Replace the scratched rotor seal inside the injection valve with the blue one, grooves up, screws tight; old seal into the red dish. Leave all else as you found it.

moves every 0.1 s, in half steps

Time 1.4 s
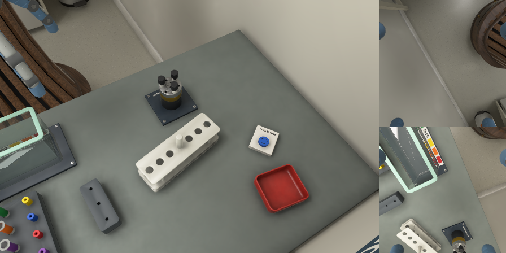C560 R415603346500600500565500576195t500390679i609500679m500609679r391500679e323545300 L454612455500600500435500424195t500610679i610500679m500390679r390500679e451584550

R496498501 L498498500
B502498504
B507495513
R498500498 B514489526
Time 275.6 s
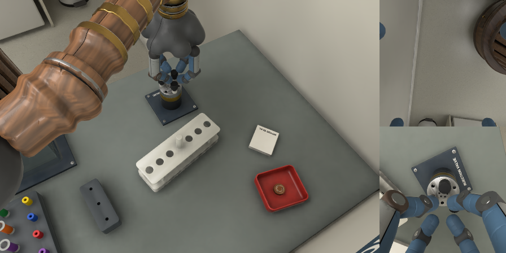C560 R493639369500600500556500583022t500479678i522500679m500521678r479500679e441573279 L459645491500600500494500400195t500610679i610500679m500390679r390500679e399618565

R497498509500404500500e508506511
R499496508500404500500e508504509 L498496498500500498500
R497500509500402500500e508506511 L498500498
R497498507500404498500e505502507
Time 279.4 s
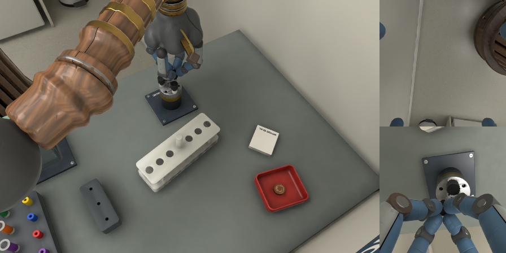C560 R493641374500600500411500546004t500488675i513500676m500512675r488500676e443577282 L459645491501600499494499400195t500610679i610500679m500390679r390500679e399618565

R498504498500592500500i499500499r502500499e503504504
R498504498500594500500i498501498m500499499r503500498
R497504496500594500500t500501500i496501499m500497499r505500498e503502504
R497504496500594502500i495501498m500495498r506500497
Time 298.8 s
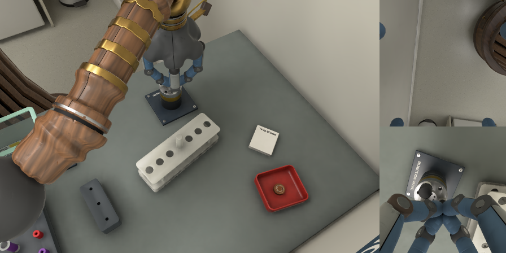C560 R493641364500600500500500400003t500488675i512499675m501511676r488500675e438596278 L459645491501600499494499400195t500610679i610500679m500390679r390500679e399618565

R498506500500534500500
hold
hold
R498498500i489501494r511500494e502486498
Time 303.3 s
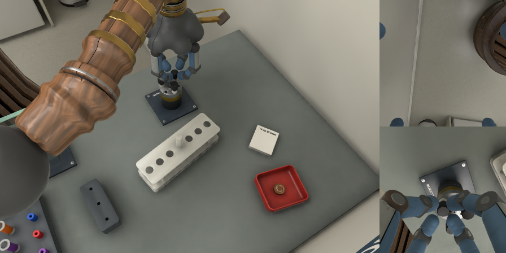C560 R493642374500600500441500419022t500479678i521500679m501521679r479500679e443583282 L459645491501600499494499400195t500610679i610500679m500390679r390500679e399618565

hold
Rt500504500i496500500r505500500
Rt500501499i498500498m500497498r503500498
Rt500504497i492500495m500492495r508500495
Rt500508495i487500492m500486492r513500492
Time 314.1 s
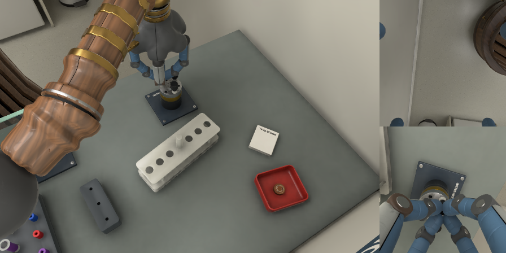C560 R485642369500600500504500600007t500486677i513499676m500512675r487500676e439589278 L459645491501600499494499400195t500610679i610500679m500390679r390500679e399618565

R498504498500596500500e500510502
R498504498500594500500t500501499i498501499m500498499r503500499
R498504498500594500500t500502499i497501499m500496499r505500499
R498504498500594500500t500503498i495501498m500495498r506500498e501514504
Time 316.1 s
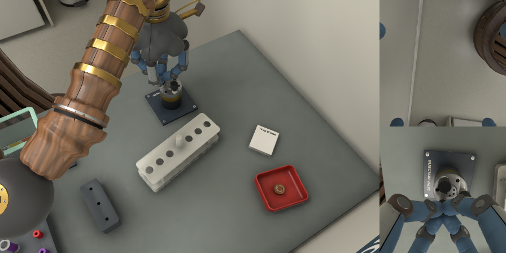C560 R485642369500600500482500402003t500488675i512499676m501512675r488500676e438603281 L459645491501600499494499400195t500610679i610500679m500390679r390500679e399618565

hold
R498498500m499490494e501482494
R498490500500492500500t500501499i494501496m499495496r506500496e504460491
R498486500500462500500t500494502i503501501m500504501r497500501e504452489
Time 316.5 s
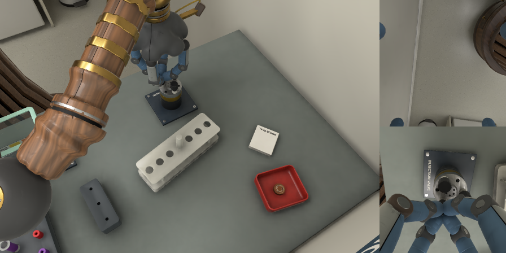C560 R485641369500600500484500401003t500488675i512500676m500512676r488500676e439599280 L459645491500600499494499400195t500610679i610500679m500390679r390500679e399618565

R498484500500430500500t500491504i509500503m500509503r491500503e503464491
R494490499500412500500t500492503m500510504e499450486
R491496497502408500500t500495502e498450486
R489498494502406500500r497500501e494472487
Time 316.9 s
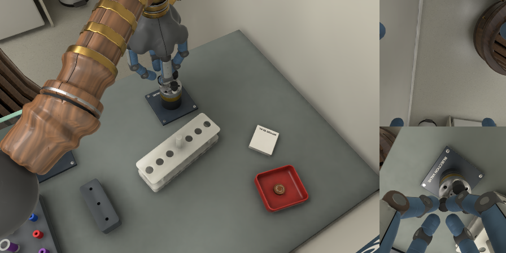C560 R484639369500600500544500410021t500479679i520500678m500520678r480500679e439588277 L459645491501600499494499400195t500610679i610500679m500390679r390500679e399618565

R487500496500404500500e497496496
R489500496500404500500e497492494
R493500497500406500500e499460494
R496498499500406500500e502458498
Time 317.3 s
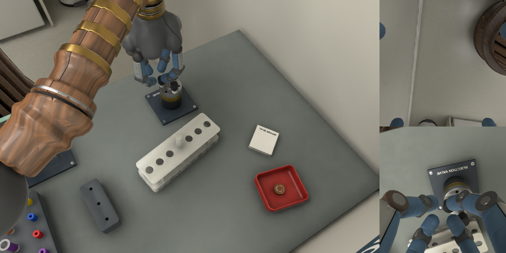C560 R482640369500600500592500462023t500479679i521500678m500521679r479500679e438583275 L459645491500600499494499400195t500610679i610500679m500390679r390500679e399618565

R496496499500406500500
R498498498500404502500e503498504
R500498498500404502500
R498500498500406500500e503502504
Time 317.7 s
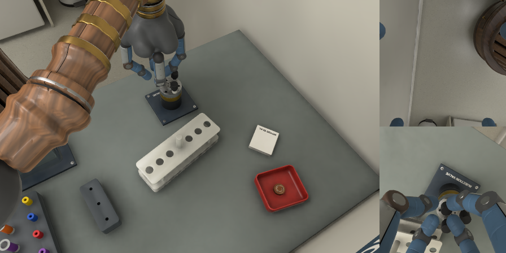C560 R482639369499600500594501533023t500479679i521500678m500521679r479500679e438580275 L459645491500600499494499400195t500610679i610500679m500390679r390500679e399618565

R498500498500406500500
R498498498500404500500e503500504
R498500498500404500500
R498500498500406500500e502496502
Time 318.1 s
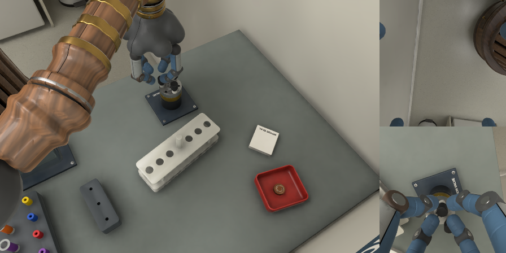C560 R482639369499600500548501588023t500479679i521500678m500521679r479500679e438581275 L459645491501600499494499400195t500610679i610500679m500390679r390500679e399618565

R498500498500406500500
R500498498500406500500
R503496495500408500500e500500500
R507498493500408500500
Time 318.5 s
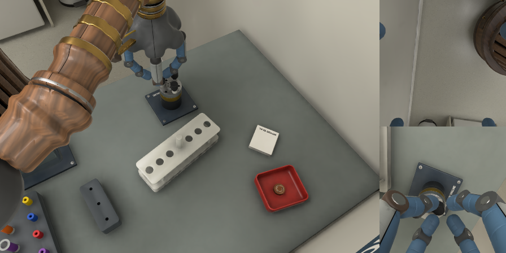C560 R483639368499600499479501598023t500479679i521500678m500521679r479500679e438580275 L459645491500600499494499400195t500610679i610500679m500390679r390500679e399618565

R513500492502410500500e500498500
R516502489502412500500e500500500
R518498487500412498500e500500500
R518496487500412498500e500500500
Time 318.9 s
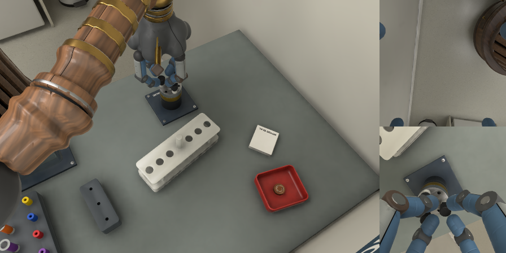C560 R486639366500600500422500562023t500479679i521500678m500521679r479500679e438580275 L459645491500600499494499400195t500610679i610500679m500390679r390500679e399618565

R518498487500414500500e500496498
R516498489500414500500e502494502
R515498493500412498500e503502504
R514498498500412498500e505504507
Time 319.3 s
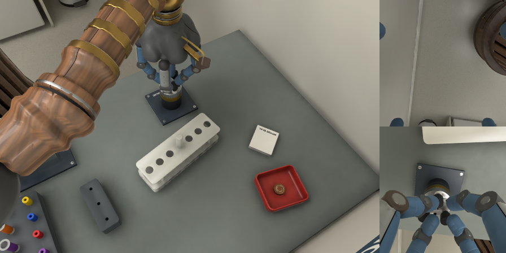C560 R491639364500600500400500500023t500479679i521500678m500521679r479500679e438579275 L459645491501600499494499400195t500610679i610500679m500390679r390500679e399618565

R510500498500410500500e505498505
R506500499500408500500e502498502
R504500499500408500500
R500502500502408500500
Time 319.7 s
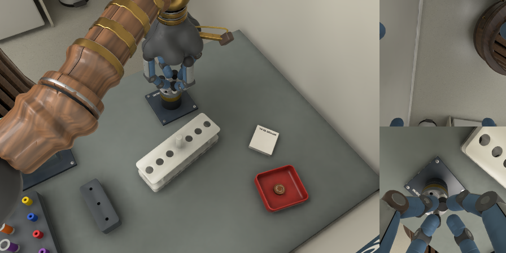C560 R493639364500600499423500436023t500479679i521500678m500521679r479500679e439579276 L459645491501600499494499400195t500610679i610500679m500390679r390500679e399618565

R498510498502438500500e500510502
R497516496500476498500e500508502
R496514499e500506500
R496508499
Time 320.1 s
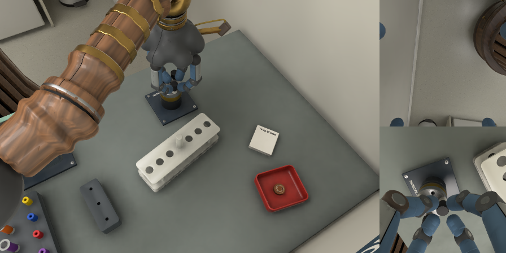C560 R493642364500600500444500417023t500479679i521500678m500521679r481500678e438581276 L459645491501600499494499400195t500610679i610500679m500390679r390500679e399618565

R498502498r497500501
Rr495500502
Rt500502500i499500500m500499500r498500502
Rt500505500i496500500m500495500r501500502
Rt500505500r502500501
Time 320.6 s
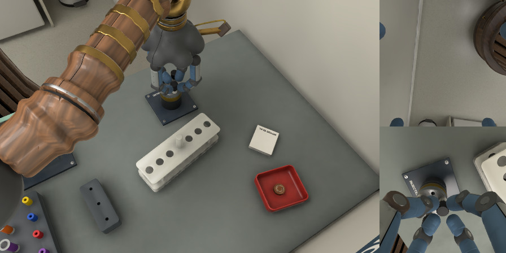C560 R493642364500600500444500417020t500480679i520500679m500520679r482500678e438581276 L459645491501600499494499400195t500610679i610500679m500390679r390500679e399618565

Ri496500500m500495500r502500501
Rt500503498i496500498m500496497r504500498
Rt500507495i489500493m500490493r510500493
R498500498500504500500t500510494i486500491m500486491r514500491
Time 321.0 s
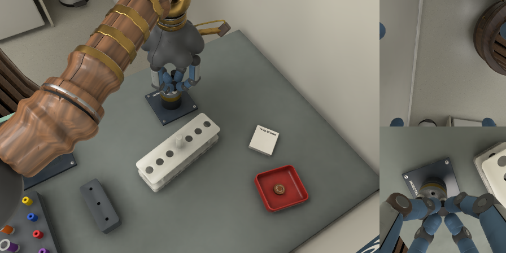C560 R493642364500600500444500417013t500483678i517500678m500516678r484500677e438581276 L459645491500600499494499400195t500610679i610500679m500390679r390500679e399618565

R498500498500532500500t500507496i490500494m500491495r510500494
R498498498500570500500i491500495r509500495e503506504
R498498498500590500500t500507496i490500494m499490495r511500494
R498498498500594500500t500509495i488500493m499488493r513499493e503504504
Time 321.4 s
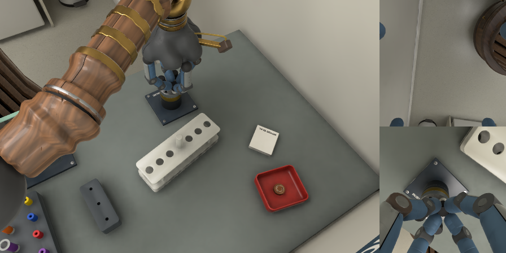C560 R493642364500600500410500457013t500484678i517500677m500516677r484500677e438582276 L459645491500600499494499400195t500610679i610500679m500390679r390500679e399618565

R498498498500594500500t500510494i486500492m499487492r514499492
R498498498500594500500e503502504
R498498498500594500500
R498498498500594500500e503504504
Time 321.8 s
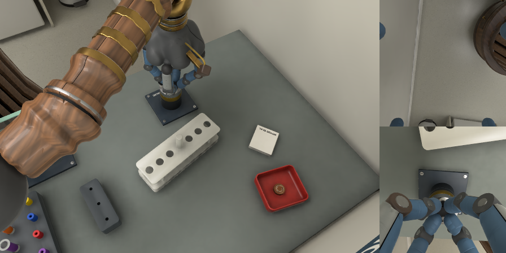C560 R493643364500600500404500527012t500484678i516500677m500516677r485500677e438582276 L459645491501600499494499400195t500610679i610500679m500390679r390500679e399618565

R498498498500594500500
R498498498500594500500e503504504
R498498498500594500500
R498498498500594500500m500489494e503504504
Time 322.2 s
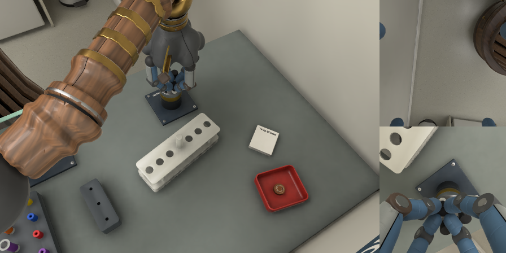C560 R493643364500600500446500584012t500484678i516500677m500515677r485500677e438584276 L459645491500600499494499400195t500610679i610500679m500390679r390500679e399618565

R498498498500592500500
R496498499500592500500e503504504
R496498499500594500500
R496498499500594500500e503504504
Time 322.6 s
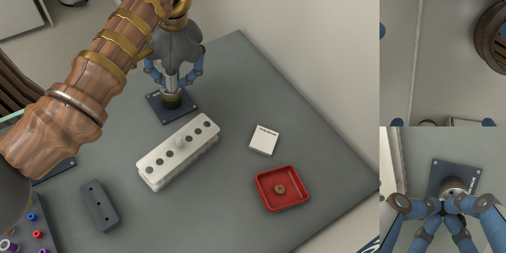C560 R493642364500600500514500599012t500484678i516500677m500516677r484500677e438584276 L459645491500600499494499400195t500610679i610500679m500390679r390500679e399618565

R496498499500594500500r515499491
R496498499500594500500
R496498499500594500500t500507496i490500495m500492496r512499493e503508506
R498500498500594502500t500503498i496500498m500498499r506499496
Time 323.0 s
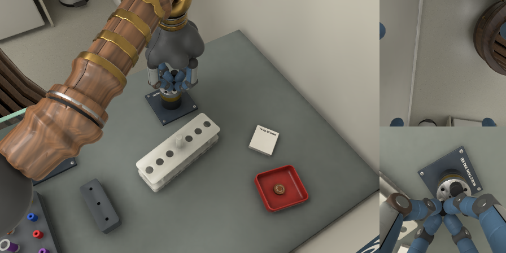C560 R493642364500600500576500565008t500487676i514500676m500514676r487500676e438586276 L459645491501600499494499400195t500610679i610500679m500390679r390500679e399618565

R498500498500594502500t500502499i498500499m500499500r504499498e503504504
R498506498500594500500t500499501m500498499r501500500
R498506498500592500500m500498499
R496504499500592500500e500510502
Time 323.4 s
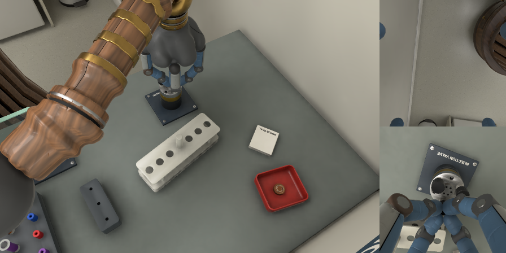C560 R493642364500600500600500500007t500487676i514499676m500514676r488500675e439587277 L459645491501600499494499400195t500610679i610500679m500390679r390500679e399618565

R496506499500594500500
R498506498502594500500i499501499
R498506498502594500500e498514500
R498506498500594500500
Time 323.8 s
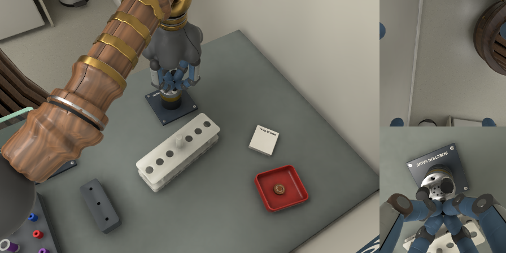C560 R493642364500600500575500434007t500487676i514499675m501514676r488500675e438589277 L459645491501600499494499400195t500610679i610500679m500390679r390500679e399618565

R498506498500594500500e501514504
R498504498500594500500
R498504498500594500500e500510502
R498506498500594500500
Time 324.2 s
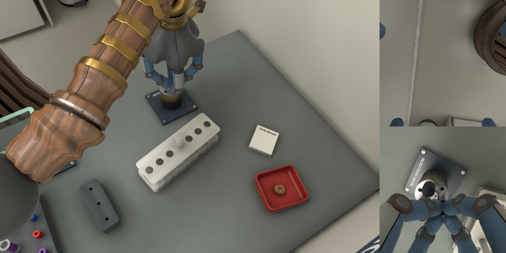C560 R493642364500600500513500401007t500487676i514500675m501514676r488500675e438591277 L459645491501600499494499400195t500610679i610500679m500390679r390500679e399618565

R498506498500578500500t500501499i498500499m499497498r502500499
R498504498500542500500
Ri497500498m499496498r503500498
Rt500502499i496501498m499495498r504500498
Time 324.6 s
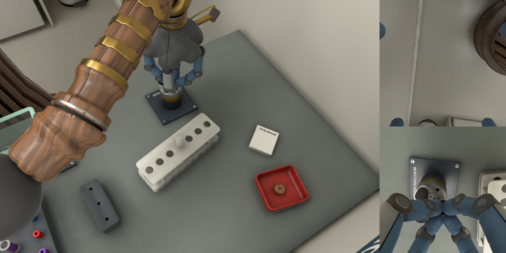C560 R493642364500600500485500401006t500487676i513499675m501513675r488500675e438593278 L459645491501600499494499400195t500610679i610500679m500390679r390500679e399618565

Ri495501497m499494497r505500497
R498502498i495501498m499495498e500494498
R498494498t500499501i500501500m499500500r500500499e502482498
R498490500502486500500t500494502i505501502m499506502r494500502e501462494
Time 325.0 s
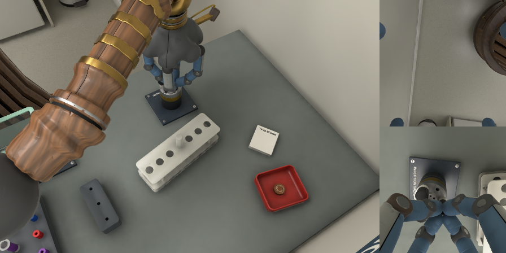C560 R493641364500600500487500401006t500487676i513500675m500513676r488500675e439591277 L459645491500600499494499400195t500610679i610500679m500390679r390500679e399618565

R498488498502452500500t500492503i508500504m500509504r491500504e501458494
R497488496500424498500m500508503e502472498
R496492499500412500500e502490502
R493496497500410500500e500498500
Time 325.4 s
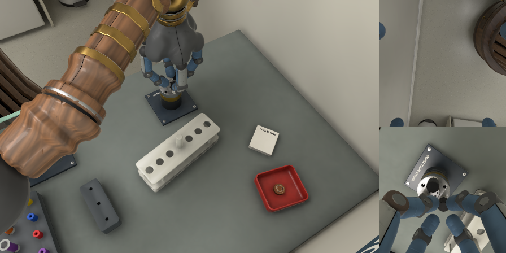C560 R492639364500600500542500409022t500479679i521500679m500521679r479500679e438584276 L459645491501600499494499400195t500610679i610500679m500390679r390500679e399618565

R489500496500408500500t500499500i501500500r499500500
R487500496500406500500e497498496
R489498498500406500500e500494500
R491498497500408500500e500496500
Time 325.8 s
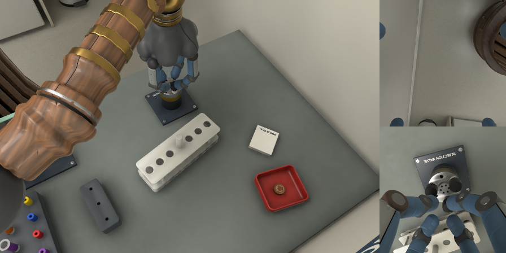C560 R490639364500600500591500459023t500478679i521500679m500522679r479500679e438583275 L459645491501600499494499400195t500610679i610500679m500390679r390500679e399618565

R495498497500408502500
R498498498500406502500
R498500498500406500500e503498504
R498500498500406500500
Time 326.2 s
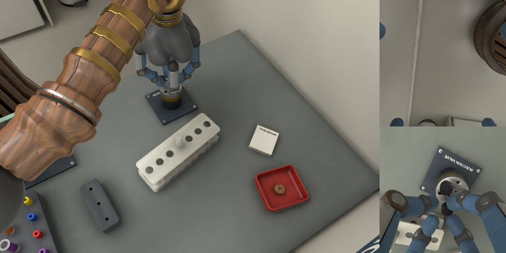C560 R490639364500600500596500529023t500478679i521500679m500522679r479500679e437583275 L459645491500600499494499400195t500610679i610500679m500390679r390500679e399618565

R498498498500408500500e502494502
R498500498500408500500
R498498498500406500500e502494502
R498498500500406500500
